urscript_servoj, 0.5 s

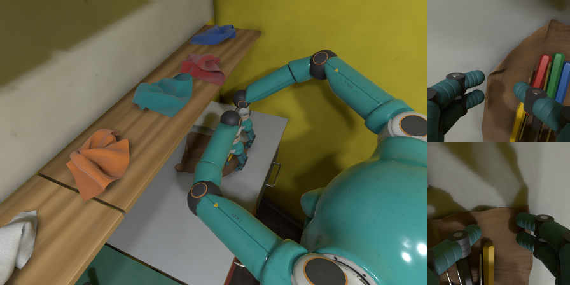R joints 110 52 -114 78 114 -59 -158, 566 -218 839, 0 1 -100, -96 -29 0, 36, tips 0 -27 146, 12 26 147, -12 26 147. L joints 92 16 -64 69 -107 92 86, 504 -78 867, 2 -3 -100, 96 30 1, 30, tips 0 24 146, 12 -23 146, -12 -23 147. Torso joints 453. Base. Camera 84 419 1659, 51 -49 -71, -74 -66 -7
servoj([1.9173, 0.9052, -1.9948, 1.3526, 1.9817, -1.0212, -2.7606]) # right
rq_move(182) # right
set_thumb([0.000, -0.027, 0.146]) # right
set_index([0.012, 0.026, 0.147]) # right
set_middle([-0.012, 0.026, 0.147]) # right
servoj([1.6140, 0.2758, -1.1111, 1.1993, -1.8618, 1.6069, 1.5055]) # left
rq_move(195) # left
set_thumb([0.000, 0.024, 0.146]) # left
set_index([0.012, -0.023, 0.146]) # left
set_middle([-0.012, -0.023, 0.147]) # left
set_torso([0.453])
set_base([0.000, 0.000, 0.0000])

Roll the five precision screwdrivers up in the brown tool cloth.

servoj([1.9330, 0.8967, -2.0288, 1.3525, 2.0050, -0.9989, -2.7682]) # right
servoj([1.5756, 0.2347, -1.1181, 1.1681, -1.9101, 1.5781, 1.5025]) # left
rq_move(196) # left
set_thumb([0.000, 0.023, 0.146]) # left
set_index([0.012, -0.022, 0.146]) # left
set_middle([-0.012, -0.022, 0.147]) # left
